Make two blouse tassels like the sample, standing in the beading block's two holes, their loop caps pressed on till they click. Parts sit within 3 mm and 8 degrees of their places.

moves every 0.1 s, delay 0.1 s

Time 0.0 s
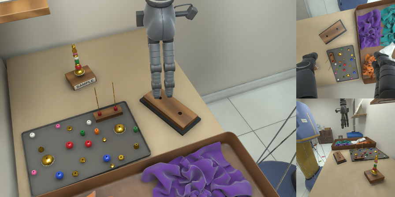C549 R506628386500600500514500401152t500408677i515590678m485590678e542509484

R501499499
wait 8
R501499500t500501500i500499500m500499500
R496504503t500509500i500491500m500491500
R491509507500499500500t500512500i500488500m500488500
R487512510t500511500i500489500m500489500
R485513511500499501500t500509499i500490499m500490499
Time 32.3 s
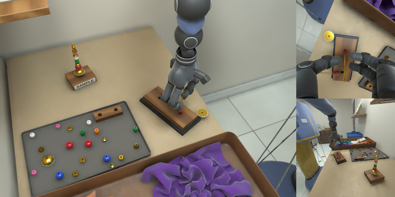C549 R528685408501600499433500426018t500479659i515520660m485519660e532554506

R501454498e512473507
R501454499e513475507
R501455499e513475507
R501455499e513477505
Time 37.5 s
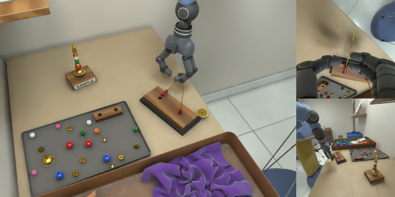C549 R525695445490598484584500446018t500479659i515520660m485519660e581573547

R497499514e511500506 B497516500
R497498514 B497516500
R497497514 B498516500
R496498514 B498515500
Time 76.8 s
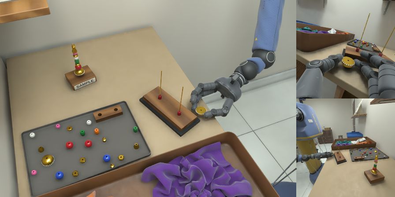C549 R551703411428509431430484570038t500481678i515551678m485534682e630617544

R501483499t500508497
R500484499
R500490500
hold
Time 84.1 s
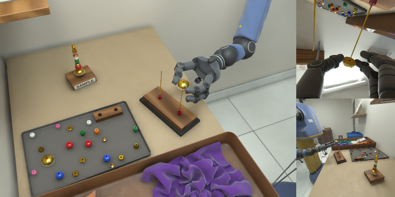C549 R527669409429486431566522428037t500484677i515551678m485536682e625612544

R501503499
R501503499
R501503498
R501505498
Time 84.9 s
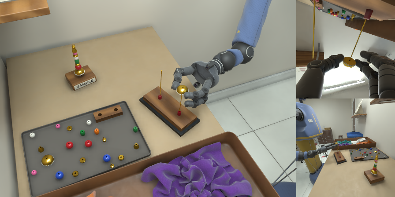C549 R527676409429486431566522428037t500484677i515551678m485536682e624617542

R501513499e494508496
R501511499
R501508499
R501504499
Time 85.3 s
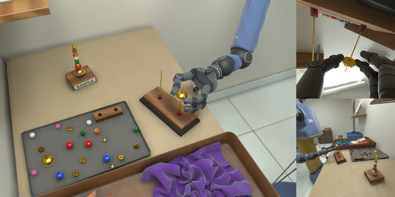C549 R527682408429486431566522428037t500484677i515551678m485536682e622620541

hold
hold
hold
Rt500497499m500507501
hold
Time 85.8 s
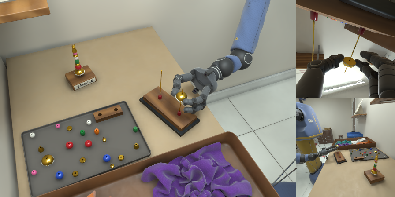C549 R527682408429486431566522428037t500484677i515551678m485537683e622620541

Rm500507501
Rt500497499m500503499
Rt500496500m500503499
Rt500495500m500503499
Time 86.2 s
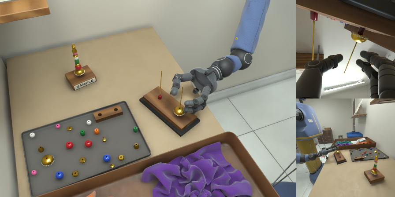C549 R527682408429486431566522428044t500480675i515551678m485543683e622620541

Rt500494501m500503499
Rt500494501m500503499
Rt500494501m500503499
Rt500494500m500503499
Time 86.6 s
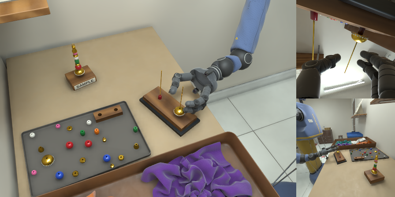C549 R527682408429486431566522428052t500474676i515551678m485546682e622620541

Rt500495500m500503499
hold
R502498500t500487496i500496500m500495493
R508496506501500499500t500492489i500488488m500489484
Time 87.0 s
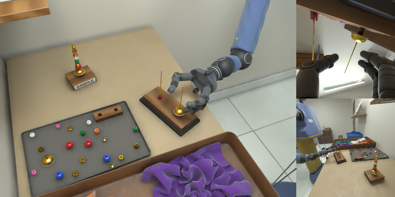C549 R527682409429486431566522428060t500467676i515550678m485548679e622620541

R514491512503500497500t500497484i500488487m500488482
R514480512507500493500t500505486i500488484m500490486
R510471507511500489500t500506492i500490491m500490493
R505465502513500487500i500489495m500489498
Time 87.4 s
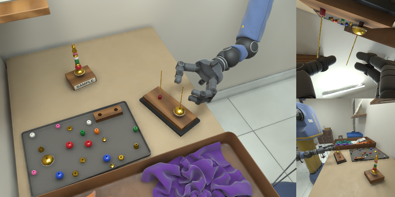C549 R532675413428500430568522430045t500466660i515534662m485533661e631604547

R501463499513499486500t500502499i500490498m500494499
R496463496513499486500t500502499i500494499m500494499
R493466493513499486500t500505500i500496499
R487472489513499487500t500507500i500498500m500497500
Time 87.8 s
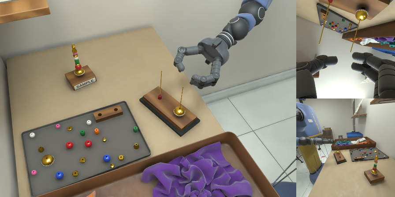C549 R530661412431528433573521435032t500470658i515525660m485525660e642585550

R482478486513499488500t500504499i500498499m500499499
R479485484512499487500t500503500i500499500m500499500
R477491482512500487500t500502499i500497499m500497499
R476496481513500487500t500501501i500500501m500500501
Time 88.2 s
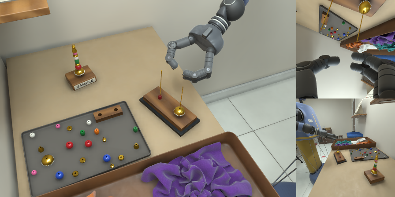C549 R522655407438549439576519438026t500474658i515523660m485523659e636587549

R476499481513500487500t500502500i500498500m500498500
R475500481513500487500t500500501i500501501m500501501e430517474
R475503482513500487500i500501500e428510469
R475506482513500487500
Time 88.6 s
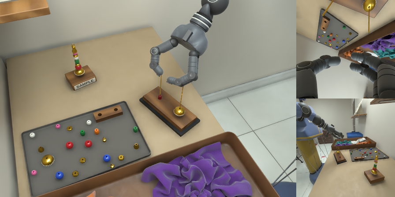C549 R509655399450571451580515442024t500476659i515523660m485522660e601598537

R476510483514500486500m500501500
R476513483514500486500
R475517484514500486500
R476520485514499486500e440490449
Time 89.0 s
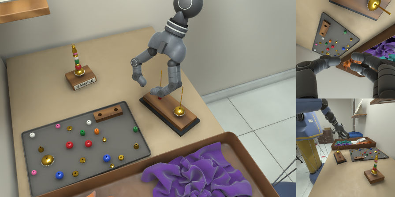C549 R499660393464586464582511444025t500476659i515523660m485523660e579599523

R477521487515499486500e445475450
R478521488515500486500e449468448
R478522488514500486500
R477522488514500487500e457468442
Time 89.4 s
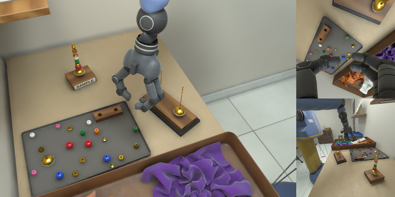C549 R488670389484597483584505446025t500476659i515523660m485523660e555590501

R480520490513500488500e463462445
R483514492510500491500e472475452
R492509496506500495500e485490472
Re495497490
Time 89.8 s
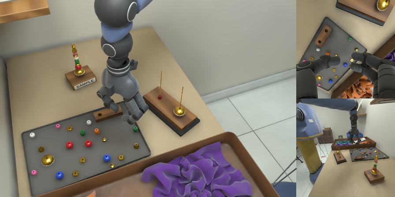C549 R480678385500600499585499447025t500476659i515523660m485523660e538576475

hold
hold
hold
hold
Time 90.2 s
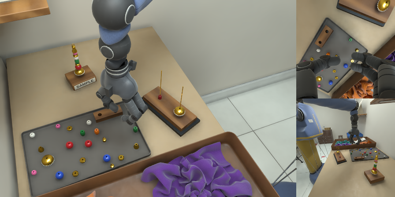C549 R480678386500600500585500447025t500476659i515523660m485523660e538576475

R501499497
R501499498
hold
hold
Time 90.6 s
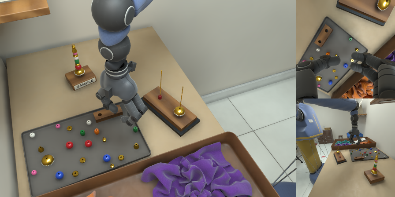C549 R480678385500600500585500447025t500476659i515523660m485523660e538576474

hold
hold
Re499493497
Re500481497
Re500477496
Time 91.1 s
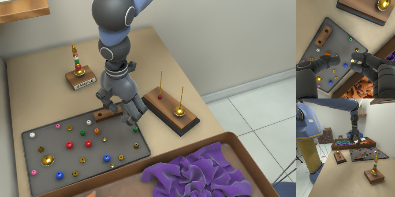C549 R480678385500600500585500447025t500476659i515523660m485523660e538575474

R501498499e500477495
Re500477494
Re500479493
Re501478494
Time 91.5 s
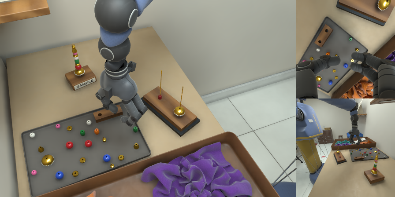C549 R480678385500600500585500447025t500476659i515523660m485523660e538561471

Re501476492
Re500481491
hold
hold
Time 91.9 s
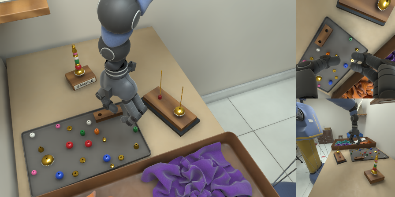C549 R480678385500600500585500447025t500476659i515523660m485523660e538553468

hold
hold
hold
R494502497
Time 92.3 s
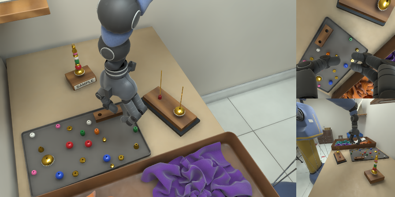C549 R480678385500600500585500447025t500476659i515523660m485523660e538553468

R484507494500499500500
R474514491500497500500
R467519489500497501500
R462520488501497501500e484515465
